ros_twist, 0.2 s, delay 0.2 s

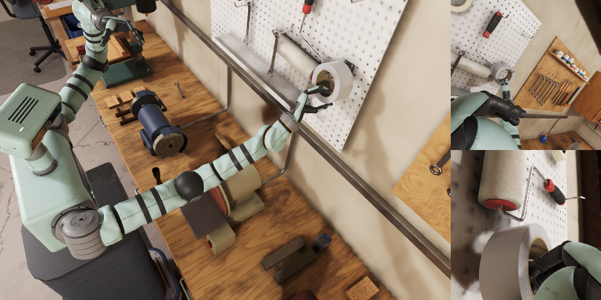R 786 -287 653, 87 -48 13, 17 53 83, 16, tips 14 23 105, 18 51 106, 3 52 104. L 325 87 788, -34 -92 -17, -94 35 1, 81, tips 13 10 103, 18 -89 104, 3 -89 105. Camera 164 -734 1252, 33 55 -76, 86 -52 0

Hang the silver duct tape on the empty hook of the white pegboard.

right_twist: {linear: {x: -0.035, y: -0.002, z: -0.006}, angular: {x: 0.00, y: 0.00, z: 0.00}}
right_gripper: {position: 0.035}
right_thumb: {thumb_x: 0.000, thumb_y: -0.049, thumb_z: 0.003}
right_index: {index_x: 0.001, index_y: 0.050, index_z: 0.002}
right_middle: {middle_x: 0.000, middle_y: 0.049, middle_z: 0.005}
left_twist: {linear: {x: 0.000, y: 0.000, z: 0.000}, angular: {x: 0.00, y: 0.00, z: 0.00}}
left_gripper: {position: 0.081}
left_thumb: {thumb_x: 0.000, thumb_y: 0.000, thumb_z: 0.000}
left_index: {index_x: 0.000, index_y: 0.000, index_z: 0.000}
left_middle: {middle_x: 0.000, middle_y: 0.000, middle_z: 0.000}
